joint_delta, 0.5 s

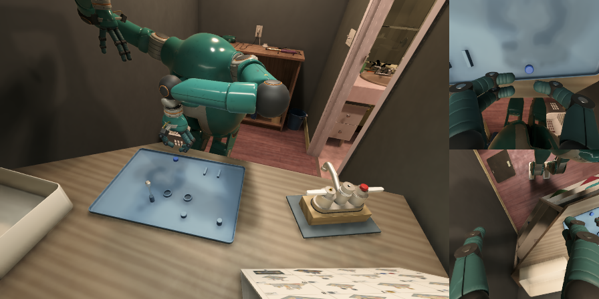R joints 113 89 -46 126 133 -111 -14, 291 -241 310, 0 1 -100, 0 100 1, 126, tips 0 -75 146, 12 74 147, -12 74 147. L joints 98 67 -75 128 -87 84 8, 373 151 65, 1 0 -100, 26 -97 0, 27, tips 0 23 129, 12 -21 130, -12 -21 131. Torso joints 447. Base. Camera 783 594 545, -67 -39 -63, -55 83 7

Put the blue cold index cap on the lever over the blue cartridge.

R499501500500500501499500 L487455487478465491469501t500500501i500500500m500500500
